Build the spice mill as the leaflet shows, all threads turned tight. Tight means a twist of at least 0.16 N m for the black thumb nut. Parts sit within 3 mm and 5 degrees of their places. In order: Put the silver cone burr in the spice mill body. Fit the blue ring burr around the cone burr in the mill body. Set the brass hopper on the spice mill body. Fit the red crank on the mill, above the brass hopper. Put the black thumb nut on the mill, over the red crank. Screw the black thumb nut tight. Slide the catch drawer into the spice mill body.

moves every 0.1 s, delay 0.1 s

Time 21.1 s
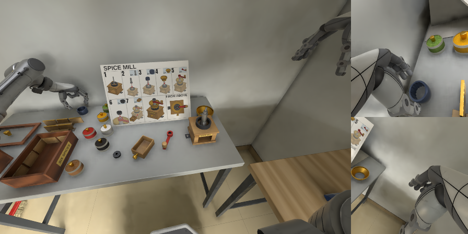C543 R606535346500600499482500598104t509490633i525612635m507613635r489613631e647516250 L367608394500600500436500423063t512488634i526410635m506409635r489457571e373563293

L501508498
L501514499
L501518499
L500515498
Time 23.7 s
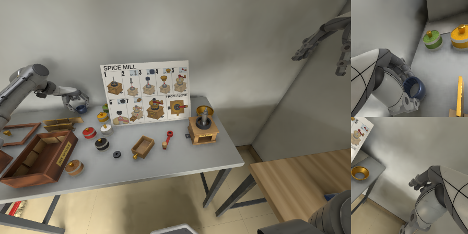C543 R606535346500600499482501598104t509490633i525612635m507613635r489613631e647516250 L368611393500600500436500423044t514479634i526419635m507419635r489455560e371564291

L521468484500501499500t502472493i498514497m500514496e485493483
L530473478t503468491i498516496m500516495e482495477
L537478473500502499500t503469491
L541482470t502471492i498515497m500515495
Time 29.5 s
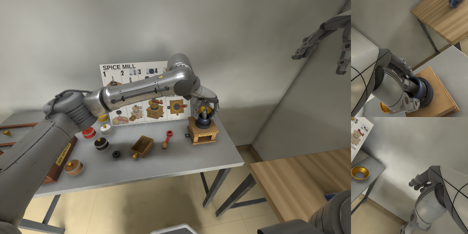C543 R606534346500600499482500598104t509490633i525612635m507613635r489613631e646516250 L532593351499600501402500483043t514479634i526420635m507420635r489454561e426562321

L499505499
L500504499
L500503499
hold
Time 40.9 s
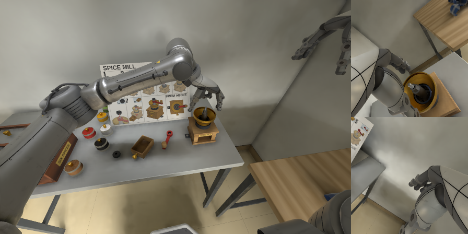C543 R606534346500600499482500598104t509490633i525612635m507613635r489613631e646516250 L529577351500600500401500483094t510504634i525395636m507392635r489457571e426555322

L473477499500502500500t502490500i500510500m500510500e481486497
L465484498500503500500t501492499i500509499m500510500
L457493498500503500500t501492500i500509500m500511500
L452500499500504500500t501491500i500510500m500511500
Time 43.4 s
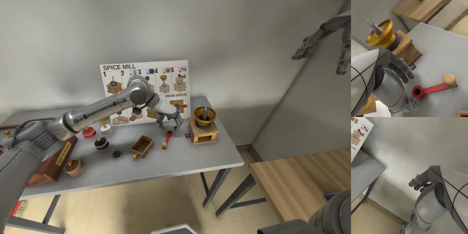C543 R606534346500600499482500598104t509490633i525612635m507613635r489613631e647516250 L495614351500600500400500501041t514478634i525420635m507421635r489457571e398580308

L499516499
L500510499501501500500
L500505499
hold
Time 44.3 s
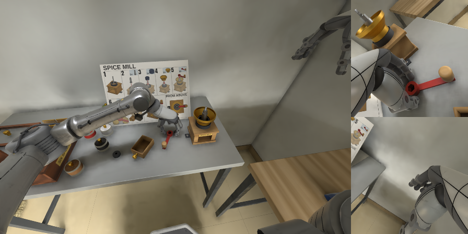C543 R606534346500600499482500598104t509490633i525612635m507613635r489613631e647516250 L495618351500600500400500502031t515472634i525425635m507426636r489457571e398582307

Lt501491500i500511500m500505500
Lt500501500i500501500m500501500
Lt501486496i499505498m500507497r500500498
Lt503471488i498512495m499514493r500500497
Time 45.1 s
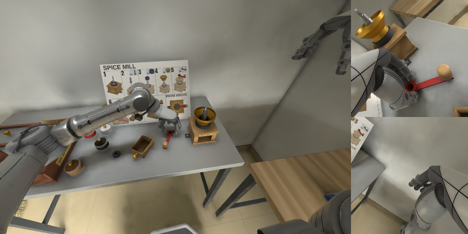C543 R606534346500600499482500598104t509490633i525612635m507613635r489613631e647516250 L495618351500600500400500502019t516466633i526431635m506431635r489457566e398582307

Lt504464483r500499497
Lt504464483r500499497
L499496498500499500500t504465483r500499497
L499492498500497500500t503465483r500499497
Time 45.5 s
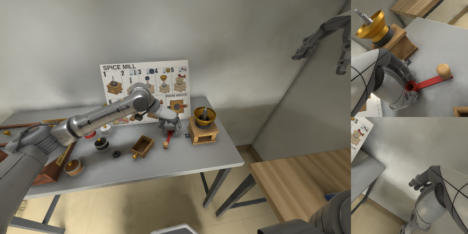C543 R606534346500600499482500598104t509490633i525612635m507613635r489613631e647516250 L495618351500600500400500502019t516466633i526431635m505430635r489455563e398582307

L499486499500495500500t503465483
L500482499500492500500t503465484r500499499
L500478499500489499500t503465484r500499499
L500475499500485499500t503465484
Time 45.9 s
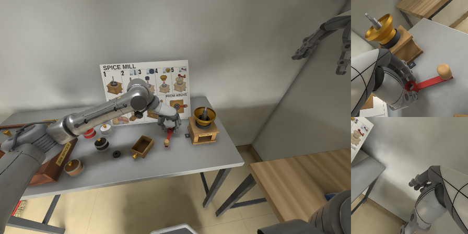C543 R606534346500600499482500598104t509490633i525612635m507613635r489613631e647516250 L495611351500600500400500490019t516466633i526431635m505431635r489454561e396580307

L499475499500483500500t503465484
L499475499500482500500t503465484
L499475499500481500500t503465484
L499475499500481500500t503465484
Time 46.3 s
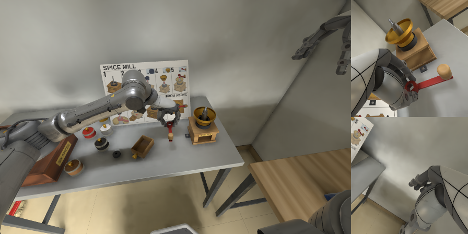C543 R606534346500600499482500598104t509490633i525612635m507613635r489613631e647516250 L495600351500600500408500461019t516466633i526431635m505431635r489454560e395576307

L500475499500481500500t502465484
L500476498500481500500t502465484
L499476499500481500500t502465484
L499475499500482500500t502465484
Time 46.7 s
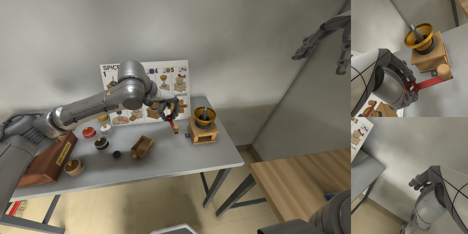C543 R606534346500600499482500598104t509490633i525612635m507613635r489613631e647516250 L495591351500600500420500439019t516466633i526431635m505431635r489454560e395571309

L500475499500482500500t502465484
L501476498500481501500t502465484
L503478498500481501500t502465484
L506480499500481500500t502465484
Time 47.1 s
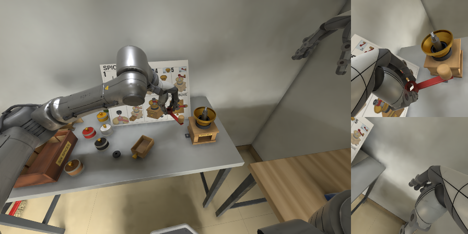C543 R606534346500600499482500598104t509490633i525612635m507613635r489613631e647516250 L495581351500600500440500420019t516466633i526431635m505431635r489454560e399564313

L510484499500481500500t501465484
L514487499500481500500t501465484
L518490499500482500500t501465484
L522491498500482500500t501465484e533482513
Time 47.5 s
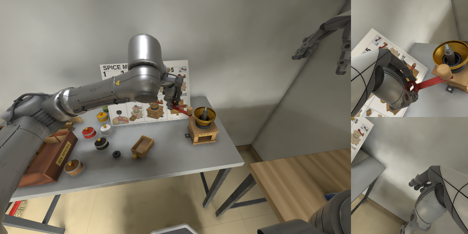C543 R606534346500600499482500598104t509490633i525612635m507613635r489613631e647516250 L501575351500600500465500406019t516466633i526431635m505431635r489454560e409559318

L523493498500481501500t501465484e532472512
L523493498501481501500t501465484e529463510
L522493499500481500500t501465484e527456506
L522492499500481500500t501465484e530455504
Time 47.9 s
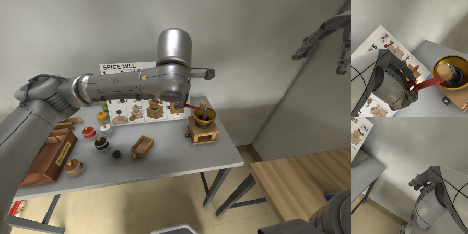C543 R606534346500600499482501598104t509490633i525612635m507613635r489613631e646516250 L512573351499600499496499400019t516466633i526431635m505431635r489454560e422543322

L522493498500481500500t501465484e532456501
L522492499501482500500t500465484e535455498
L522493499501482499500t500465484e537458495
L522492499500481499500t500465484e539461493
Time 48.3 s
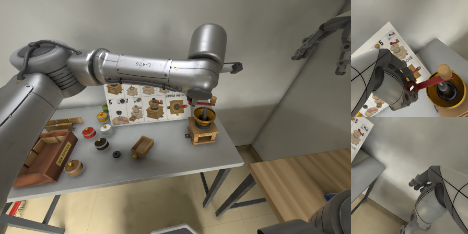C543 R606535346500600499482501598104t509490633i525612635m507613635r489613631e646516250 L522571351499600500523500403019t516466633i526431635m505431635r489454560e436525321

L521494498500482500500t500465484i497519493e540466491
L520497498500483500500t500465484e539475491
L517501498500486500500t500465484e534481491
L513505499501489500500t500465484e528484491
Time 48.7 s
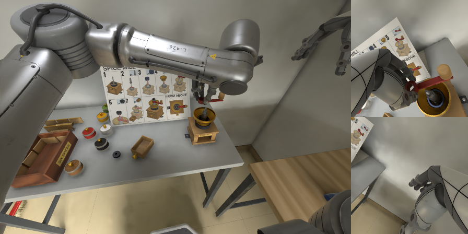C543 R606535346500600499482500598104t509490633i525612635m507613635r489613631e646516250 L530571351499600499545500411019t516466633i526431635m505431635r489454560e452514317

L508508499501493499500t500465484e520491494
L504508499500496499500t500465484e513495496
L501507499500498500500t499465484e508496497
L499504499t499465484e506495497
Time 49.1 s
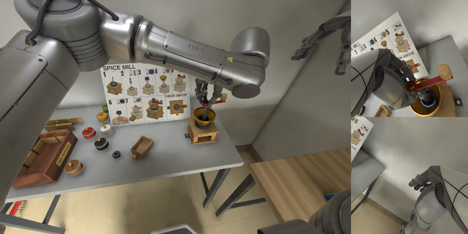C543 R605535346500600499482500598104t509490633i525612635m507613635r489613631e646516251 L532575351499600499551500414019t516466633i526431635m505431635r489454560e458510314

L499502498t499465484e503497498
Lt499465484
Lt499465484
L499498499t499465484
Lt499465484
L500499498501501499500t499465484
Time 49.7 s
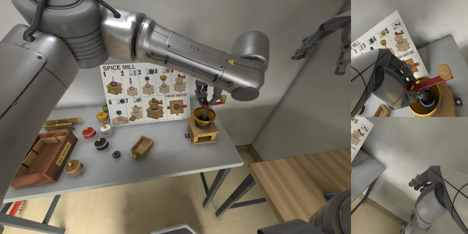C543 R605535346500600499482500598104t509490633i525612635m507613635r489613631e646516251 L532575351499600499550500414019t516466633i526431635m505431635r489454560e458508314

L500500497503502499500t498465484
L500502497504502498500t498465484
L500504497504503498500t498465484
L500508497t498465484
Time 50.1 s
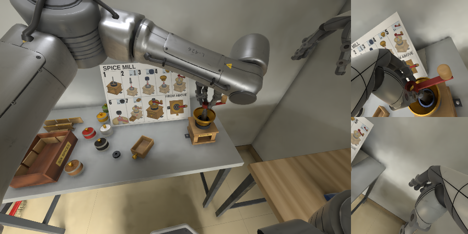C543 R605535346500600499482500598104t509490633i525612635m507613635r489613631e646516251 L532576351501600503548503412019t516466633i526431635m505431635r489454560e457509314

L499510498t498465484
L499509499t498465484
L499507499t498465485
L499504498t498465485
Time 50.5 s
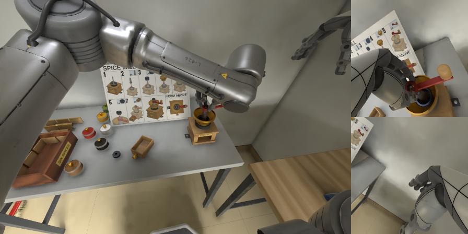C543 R606535346500600499482500598104t509490633i525612635m507613635r489613631e646516250 L533580350501600504547503412019t516466633i526431635m505431635r489454560e457511315

L499502498t498465484
Lt498465484
Lt497465484
Lt497465484
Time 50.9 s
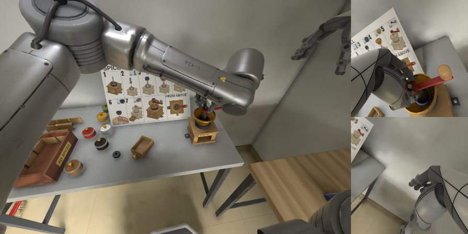C543 R606535346500600499482500598104t509490633i525612635m507613635r489613631e646516251 L533581350501600504547503412019t516466633i526432635m505431635r489454560e457512315

Lt497465484
Lt497465484
L500501499t497465484
L500503499501501500500t497465484
L499504499501504500500t497465484
L499503499500507500500t497465484
L498502499500508499500t497465484
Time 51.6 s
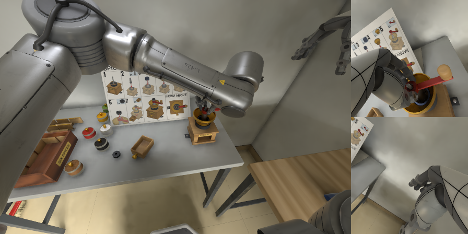C543 R605535346500600499482500598104t509490633i525612635m507613635r489613631e646516251 L533583350501600505543504410019t516466633i526432635m505431635r489454560e456513316

L498501499500506499500t496465484
L499500499500500500500t496465484
L500499499500495500500t496465484
L500499499500495500500t496465484
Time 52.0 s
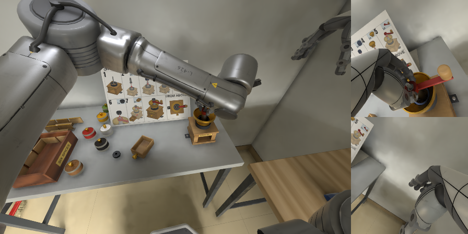C543 R606535346500600499482500598104t509490633i525612635m507613635r489613631e646516250 L533583350502600505540504409019t516467633i526432635m505431635r489454560e455513316

Lt496465484
Lt496465484
Lt496465484
Lt498473489i498514495m500516493
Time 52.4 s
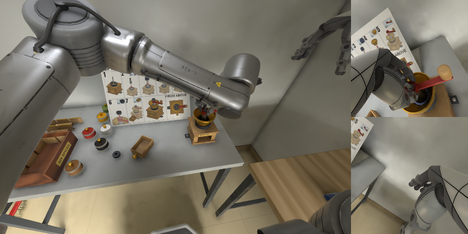C543 R606535346500600499482500598104t509490633i525612635m507613635r489613631e646516251 L533583351502600504542503409019t516466633i526432635m505431635r489454560e455513316

Lt498490497i499505498m501506498
Lt500501500i500499500m500499500
hold
Li500499500
Lt500500499i500499500m500499500
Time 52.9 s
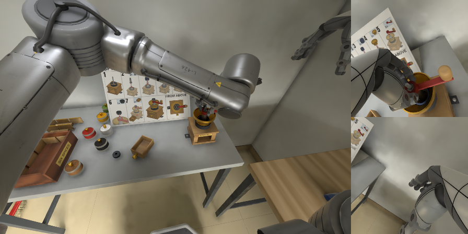C543 R606535346500600499482500598104t509490633i525612635m507613635r489613631e646516251 L533583351502600505542503409023t515469634i526430635m505429635r489454560e455513316

Lt500502500i500497500m500498500
Lt499507500i500493500m500493500r500501503
Lt499508501m501493500r500502506
Lt499505500m501496500r500502508
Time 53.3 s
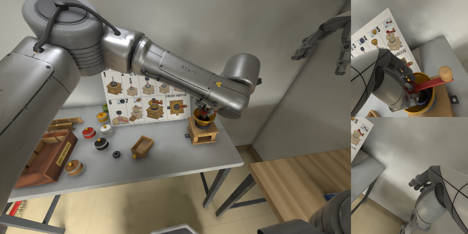C543 R606535346500600499482500598104t509490633i525612635m507613635r489613631e646516251 L533583351502600505542503409035t514475634i526424635m506423635r489455563e455513316

Lr500501506
L499495499r500501505
L499490499
L499482499t500500501
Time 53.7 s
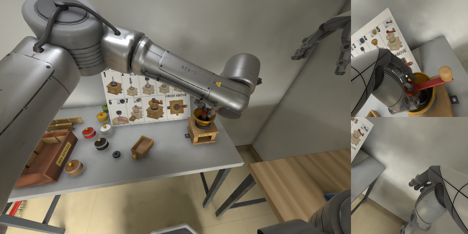C543 R606535346500600499482500598104t509490633i525612635m507613635r489613631e646516250 L533582351502600505542503409038t514476633i526422635m506422635r489457570e455512316

L499477499e501486494
L499474499
L500474498
L499480498
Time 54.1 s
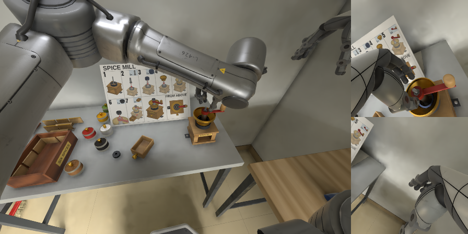C543 R606534346500600499482500598104t509490633i525612635m507613635r489613631e646516251 L533573351502600505542503409038t514476634i526422635m506422635r489457571e455506314

L499487499
L499493499
L499497499
hold
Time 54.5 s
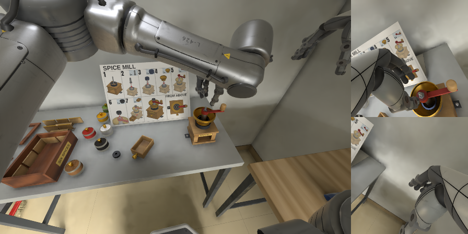C543 R606534346500600499482500598104t509490633i525612635m507613635r489613631e646516251 L533568351502600505542503409038t514476634i526422635m506422635r489457571e454505313

hold
B497501496
B488503483
B475507465
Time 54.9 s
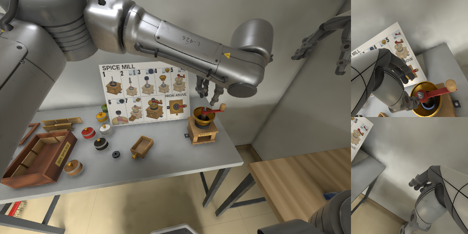C543 R606535346500600499482501598104t509490633i525612635m507613635r489613631e647516249 L533569350502600504542503409038t514476634i526422635m506422635r489457571e455505311

B464512449
B457514439
B455515436
B457514440
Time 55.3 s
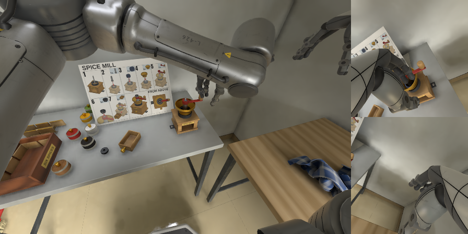C543 R605534346500600500482500598104t509490633i525612635m507613635r489613631e645516257 L532568350501600505542504409038t514476634i526422635m506422635r489457571e452505315

B465511450
B476507465
B489503483
hold
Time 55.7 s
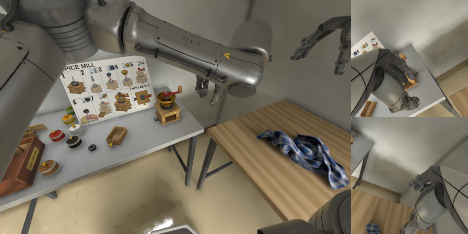C542 R605534347499600500482500598104t509490633i525612635m507613635r489613631e646516253 L532568351501600505542504409038t514476634i526422635m506422635r489457571e454505315

hold
hold
hold
L500497495501500500500
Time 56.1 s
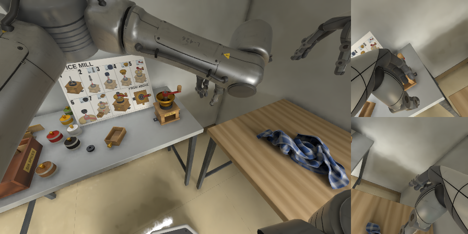C543 R605535346500600499482501598104t509490633i525612635m507613635r489613631e646516250 L533569350502600504542503409038t514476634i526422635m506422635r489457571e454505312

hold
hold
hold
hold
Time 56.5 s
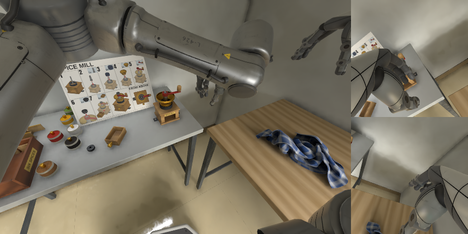C543 R606535346500600499482501598104t509490633i525612635m507613635r489613631e646516251 L533569351502600505542504409038t514476634i526422635m506422635r489457571e454505313

hold
B497498500
B489490500
B477479500
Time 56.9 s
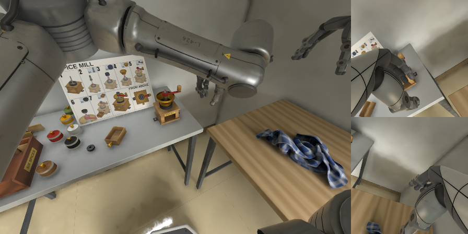C543 R606534346500600499482501598104t509490633i525612635m507613635r489613631e648516249 L533569350502600505542503409038t514476634i526422635m506422635r489457571e456505312

B468471500
B464467500
B467470500
B476478501
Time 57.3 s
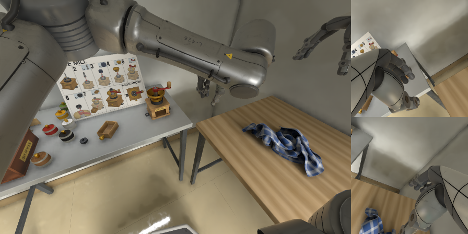C543 R606535346499600500482500598104t509490633i525612635m507613635r489613631e645516251 L533568351501600505542504409038t514476634i526422635m506422635r489457571e454505314

B489490501
hold
hold
hold
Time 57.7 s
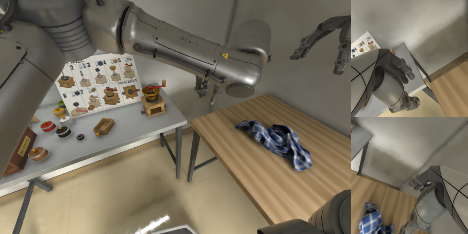C543 R605534346500600499482501598104t509490633i525612635m507613635r489613631e647516251 L532569351502600505542503409038t514476634i526422635m506422635r489457571e454505313

hold
hold
hold
hold
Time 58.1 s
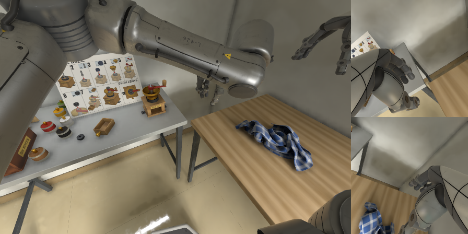C543 R606534346500600500482500598104t509490633i525612635m507613635r489613631e646516251 L533568351501600505542504409038t514476634i526422635m506422635r489457571e454505313

hold
hold
hold
L495500498500501500500t500502500i500498501m500498500
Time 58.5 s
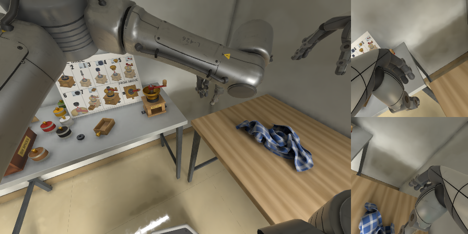C543 R606534346500600499482500598104t509490633i525612635m507613635r489613631e646516251 L533569351502600505542504409038t514476634i526422635m506422635r489457571e455505313

L489502498500502500500
L479504499500504500500
L471505499500505500500
L461507498500507500500
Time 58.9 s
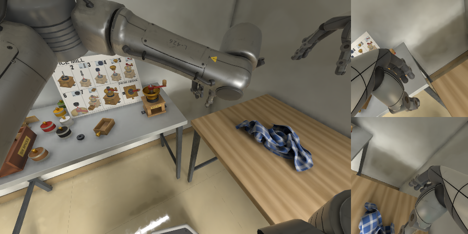C543 R605534346500600499482500598104t509490633i525612635m507613635r489613631e646516251 L523571350502600505536504407042t514478634i526420636m506420635r489457571e445505314

L453510497499509500500
L448512497499510500500e443507497
L447512498499510500500e442508493
L446512497499510501500e441510489
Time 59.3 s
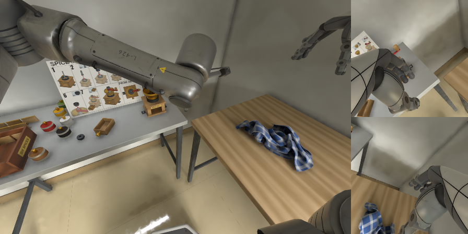C543 R606534346500600500482500598104t509490633i525612635m507613635r489613631e646516250 L504575350502600504524503403042t514478634i526420636m506420635r489457571e421508313

L446511497499511501500e441513485
L446512498500511501500e441514481
L446512498500510500500
L446512497499510500500
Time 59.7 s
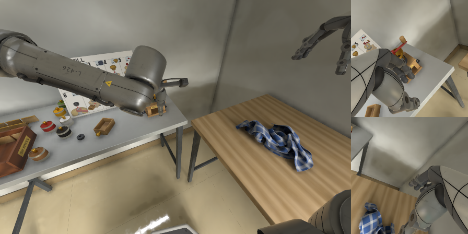C543 R606534346500600500482500598104t509490633i525612635m507613635r489613631e647516250 L479581349502600503506503400042t514478634i526420636m506420635r489457571e396514305

L446511498499510500500
L447511498499510501500e451513464
L447512498500510501500e455511461
L446512499500510500500e459511458
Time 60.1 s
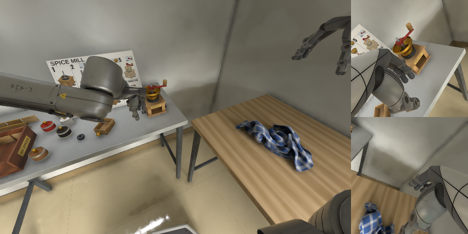C543 R606534346500600500482500598104t509490633i525612635m507613635r489613631e647516250 L459586349501600502493502400042t514478634i526420636m506420635r489457571e374520289

L446512499499511500500
L446512499499511500500
L447512499500510500500
L446512498500510501500
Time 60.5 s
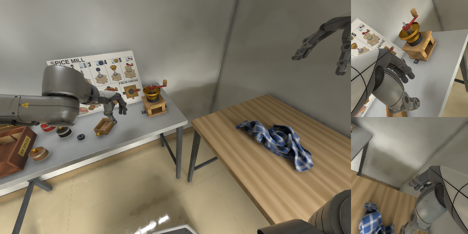C543 R606534346500600500482500598104t509490633i525612635m507613635r489613631e647516250 L434592349501600501475501403042t514478634i526420636m506420635r489457571e360524271

L446512497500510501500e483500462
L446511496500510500500e487497464
L447511495500510500500e490497468
L447512495500510501500
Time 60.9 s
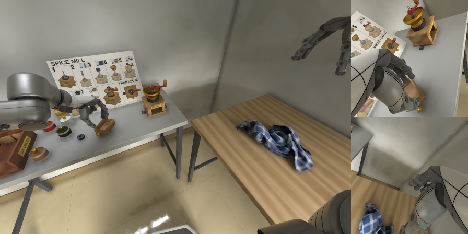C543 R606534346500600500482500598104t509490633i525612635m507613635r489613631e647516251 L414597348501600500463501407042t514478634i526420636m506420635r489457571e353524255

L449513495500510501500
L455516495500510501500
L463518496500509501500
L473517496500507501500
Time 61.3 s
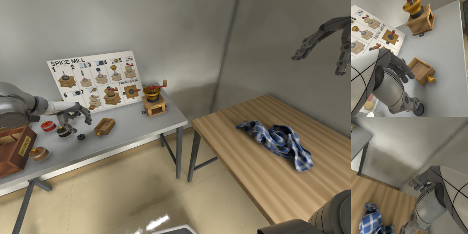C543 R606534346500600500482500598104t509490633i525612635m507613635r489613631e647516251 L395604347501600500450501413042t514478634i526420636m506420635r489457571e352524248

L482515497500505501500
L491512498500503501500
L497508499500502501500
L500503499
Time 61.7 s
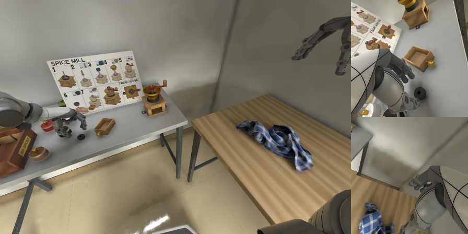C543 R606534346500600500482500598104t509490633i525612635m507613635r489613631e647516251 L390609346500600500445500416042t514478634i526420636m506420635r489457571e351526248

L500501499
hold
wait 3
L501499499
hold
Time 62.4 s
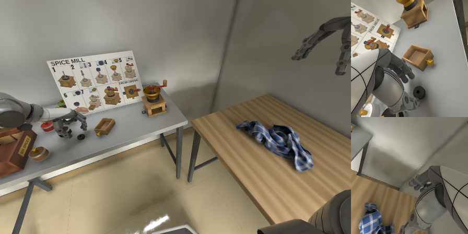C543 R606534346500600500482500598104t509490633i525612635m507613635r489613631e647516251 L390610346500600500445500416042t514478634i526420636m506420635r489457571e351526248

hold
hold
L500502500
L500505500
L500510499
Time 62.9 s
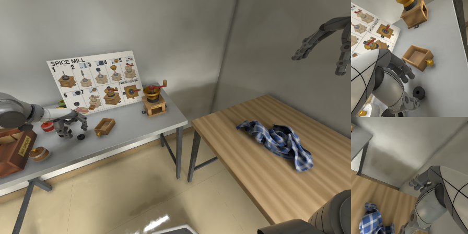C543 R606534346500600500482500598104t509490633i525612635m507613635r489613631e647516251 L390611346500600500445500416042t514478634i526420636m506420635r489457571e351527249

L499513499e501502506
L499515499
L500513500
L500510499
